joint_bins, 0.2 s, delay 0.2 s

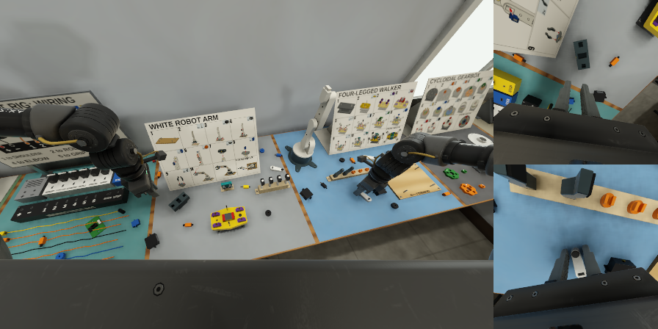R joints 85 61 -122 92 -53 -4 -96, 446 -496 812, 0 0 -100, 60 -80 0, 26. L joints 101 52 -118 133 -71 -8 106, 378 325 947, 0 0 -100, -89 -46 0, 19. Torso joints 789. Base. Head 0 55. Camera 122 0 1474, 57 0 -82, 0 -100 0

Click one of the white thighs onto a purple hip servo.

128 128 128 128 128 128 128 1 128 128 128 128 128 128 128 45 128 128 128 128 128 128
